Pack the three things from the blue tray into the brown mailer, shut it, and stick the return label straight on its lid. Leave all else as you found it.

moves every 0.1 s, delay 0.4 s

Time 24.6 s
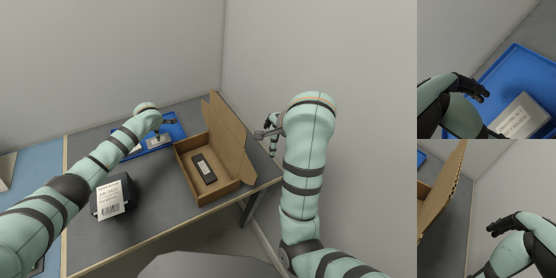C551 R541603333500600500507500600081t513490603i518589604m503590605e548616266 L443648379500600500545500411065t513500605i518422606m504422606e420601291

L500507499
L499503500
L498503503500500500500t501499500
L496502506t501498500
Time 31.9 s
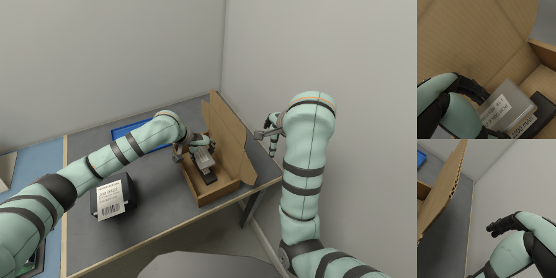C551 R541603333500600500507500600081t513490603i518589604m503590605e548616266 L493640345500600500411500455052t512494605i517429605m503429605e414599290

L500510499t501492500i500505500m500503500
Lt500501500i500499500m500499500
hold
L500498499t500501500i500498500m500498500
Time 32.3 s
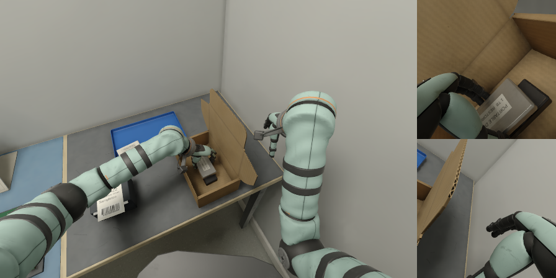C551 R541603333500600500507500600081t513490603i518589604m503590605e548616266 L494654345500600500410500455052t512494605i517429605m503429605e418604287

Lt500501500i500498500m500497500
Lt500506500i500494500m500494500
Lt500507500i500493500m500493500
Lt501504500i500495500m500496500
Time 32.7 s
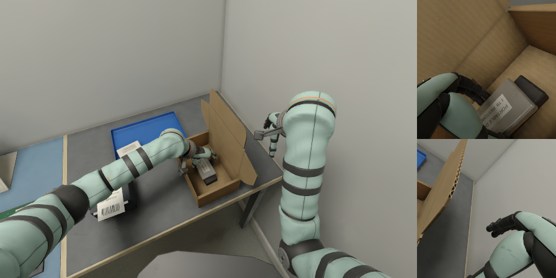C551 R541603333500600500507500600081t513490603i518589604m503590605e548616266 L494656345500600500411500455056t512496605i518427605m503427605e419605287

hold
Lt501499500
hold
hold
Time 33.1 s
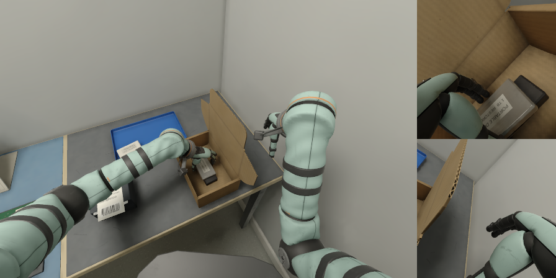C551 R541603333500600500507500600081t513490603i518589604m503590605e548616266 L494656345500600500411500455069t512502605i518421605m503421605e419605287

L501479499
L500459499500499500500t500498500i500502500m500502500
L495454500500496501500t500495500i500504500m500505500
L490459502500493501500i500504500
L484474505499488500500t500496500i500504500m500505500
L479490507499484500500i500501500m500501500
L476498507500482500500t500488500i500508500m500504499
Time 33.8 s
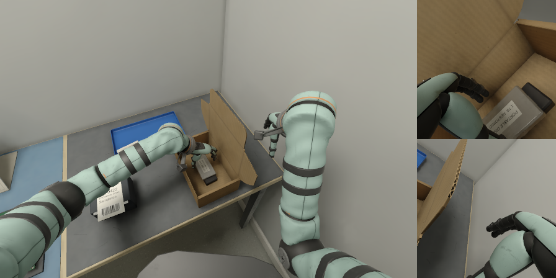C551 R541603333500600500507500600081t513490603i518589604m503590605e548616266 L494648345500600500411501455068t513501605i518421605m503421605e417602288

L476499507500482500500t500498500i500501500m500501500
L476498507500482500500t500489500i500508500m500505500
L476499507501482500500t500504500i500498500m500500501
L476499507501481501500m500499500
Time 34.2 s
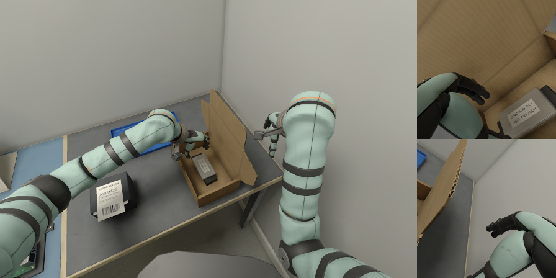C551 R541603333500600500507500600081t513490603i518589604m503590605e548616266 L487636347500600500420500440058t513496605i518425605m503426605e411598289

L476499507500481501500
L476498507500482500500i500499500
L476499507500482500500e498505492
L476499507500482501500
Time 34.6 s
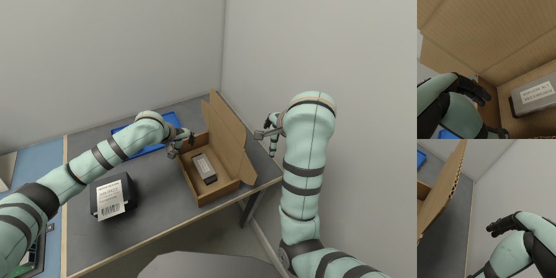C551 R541603333500600500507500600081t513490603i518589604m503590605e548616266 L476636351500600500440500420046t513488605i517431606m503429605e406599285

L477498507500482501500
L477498507501482500500
L476499507501482500500
L476499507500482501500
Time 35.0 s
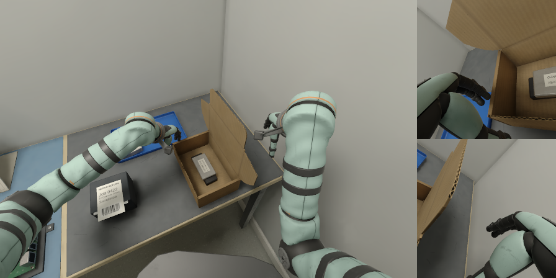C551 R541603333500600500507500600081t513490603i518589604m503590605e548616266 L465637354500600500465500406054t513494605i518428606m503427605e404601281

L477498507500481501500
L477498507500481501500
L477498507500482501500
L476498507500482500500
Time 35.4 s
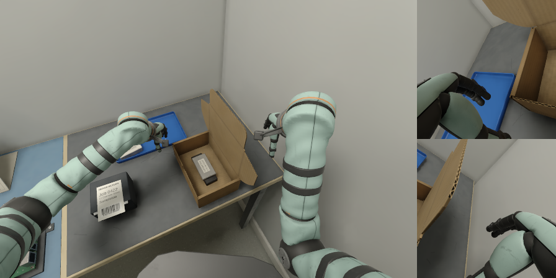C551 R541603333500600500507500600081t513490603i518589604m503590605e548616266 L454637358501600500492500400054t513494605i518428606m503427605e403602279

L476498507501482500500
L477499507500482501500
L476500507500482501500
L474506508500484501500
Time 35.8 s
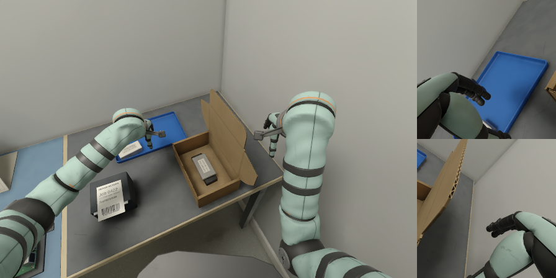C551 R541603333500600500507500600081t513490603i518589604m503590605e548616266 L443637361500600499521499402054t513494605i518428606m503427605e404603279

L473515508500486501500
L477521507501492500500
L484522504501497500500e495497500
L491513501
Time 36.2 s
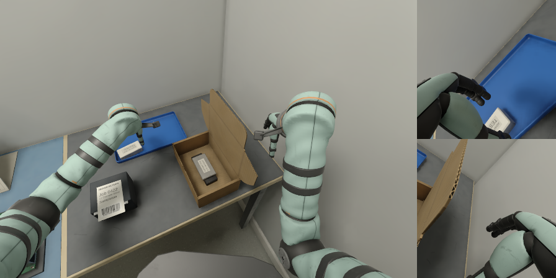C551 R541603333500600500507500600081t513490603i518589604m503590605e548616266 L432637365500600500547499412054t513494605i518428606m503427605e406604280

L497503500
hold
hold
hold
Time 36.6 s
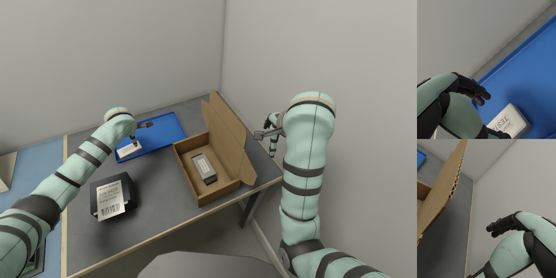C551 R541603333500600500507500600081t513490603i518589604m503590605e548616266 L422646368500600500558499419054t513494605i518428606m503427605e406603280

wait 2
L502498498
hold
L501498499
hold
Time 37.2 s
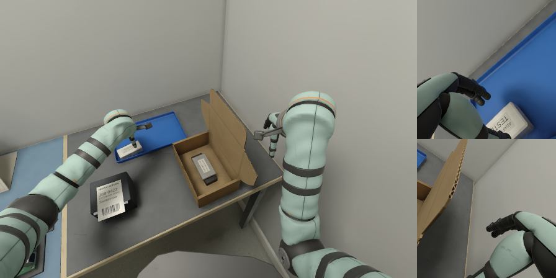C551 R541603333500600500507500600081t513490603i518589604m503590605e548616266 L421647368500600500558500419054t513494605i518428606m503427605e405603280

hold
L497513499t500503500i500497500m500497500
L495527499500501500500
L496526499
L499518499
L501509499
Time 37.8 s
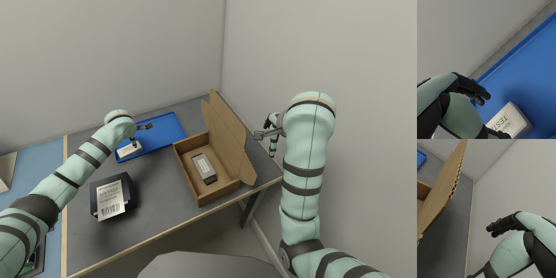C551 R541603333500600500507500600081t513490603i518589604m503590605e548616266 L422647368500600500558500419054t513494605i518428606m503427605e405603280

hold
hold
Lt500499500i500502500m500503500
Lt500493500i500507500m500508500
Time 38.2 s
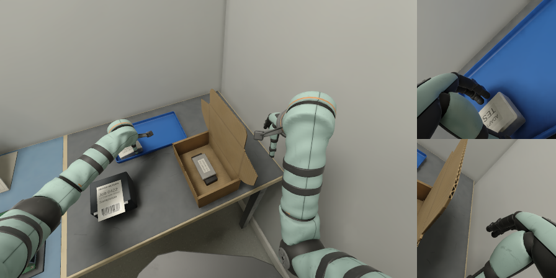C551 R541603333500600500507500600081t513490603i518589604m503590605e548616266 L420658368500600499558500418060t513497605i518425606m503424605e407605279

Lt500490500i500511500m500512500
Lt500490500i500511500m500512500
Lt500502500i500504500m500504500
Lt500495499i500502499m500499499
Lt501481497i500508498m500502498
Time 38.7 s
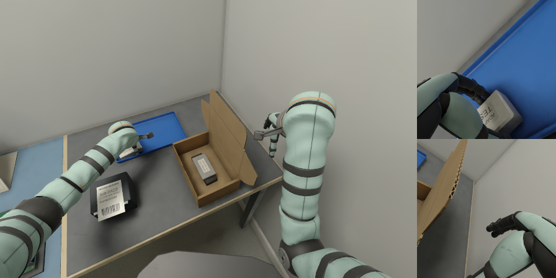C551 R541603333500600500507500600081t513490603i518589604m503590605e548616266 L420659368500600500558500418055t513495605i518427606m503427605e407605279

Lt502470493i500515497m501506498
Lt502473494m501508498
Lt502471492i499521495m500514497
Lm500514497
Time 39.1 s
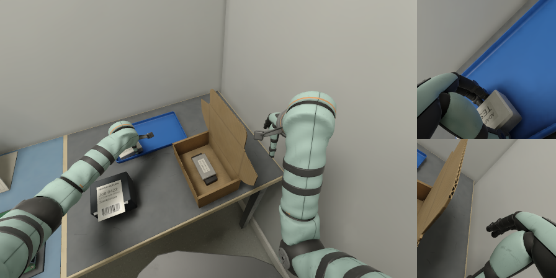C551 R541603333500600500507500600081t513490603i518589604m503590605e548616266 L420659368500600500558500418043t513490605i518435605m503434605e407605279

hold
hold
L500478499
L501458498
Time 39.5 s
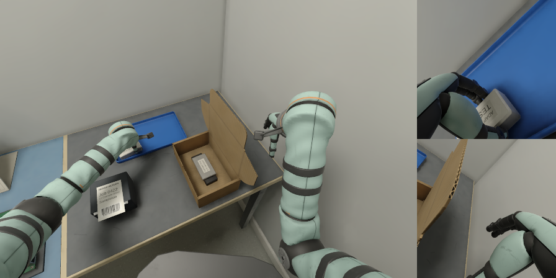C551 R541603333500600500507500600081t513490603i518589604m503590605e548616266 L420659368500600500558500418040t513487605i518435605m503435605e407605279

L506449497500504500500e490492502
L512448495500508501500e490491504
L519461492500512501500e493494502
L525478490500516500500e495497499
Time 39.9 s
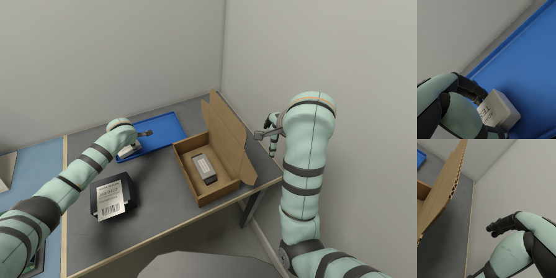C551 R541603333500600500507500600081t513490603i518589604m503590605e548616266 L420653368500600500558500418040t513488605i517435605m503435605e406605279

L528490489500519500500e496498497
L529496488500519500500e497499497
L529498488500518500500
L528498488499519500500
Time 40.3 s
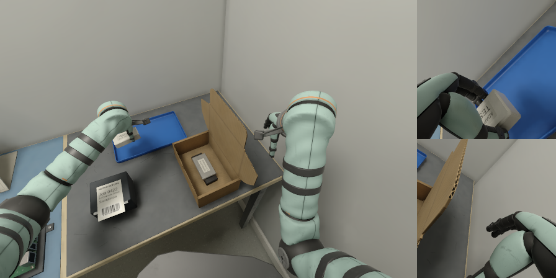C551 R541603333500600500507500600081t513490603i518589604m503590605e548616266 L426636366500600500546500411040t513488605i517435605m503435605e402602279

L528498489499519500500
L528498489500518499500
L528498488500518499500
L528498488500518500500
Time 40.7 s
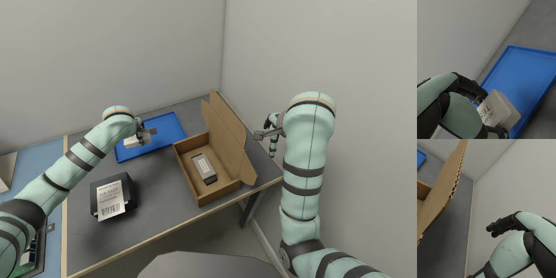C551 R541603333500600500507500600081t513490603i518589604m503590605e549616266 L438635361499600500519500402040t513488605i517435605m503435605e401602278

L528498489500518500500
L528498489500519500500
L528498489500519500500
L528497489500518500500
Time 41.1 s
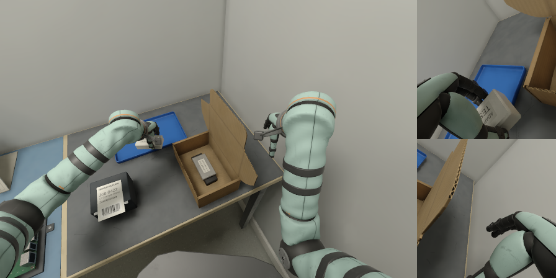C551 R541603333500600500507500600081t513490603i518589604m503590605e549616266 L451635357500600500490500400040t513488605i517435605m503435605e400602277

L528498488500518499500
L528498488500518499500
L528498489500518500500
L527498489500518500500
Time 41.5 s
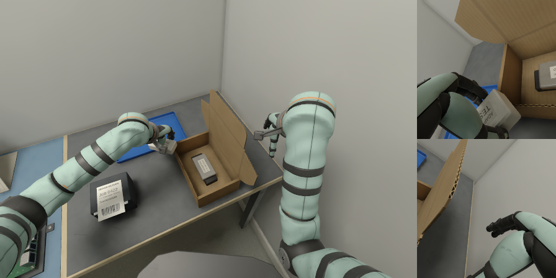C551 R541603333500600500507500600081t513490603i518589604m503590605e548616266 L463635352499600500463500407040t513488605i517435605m503435605e401601279

L527498489500519500500
L528498488500519500500
L528497489500518500500
L527498489500518500500
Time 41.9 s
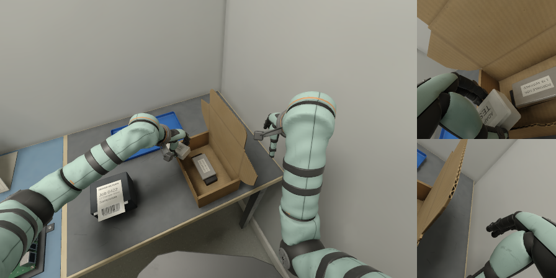C551 R541603333500600500507500600081t513490603i518589604m503590605e548616266 L475635348500600500438500421040t513488605i517435605m503435605e404601282

L524498490500516500500
L520498492500513500500
L512498494500507500500
L503497497500502500500
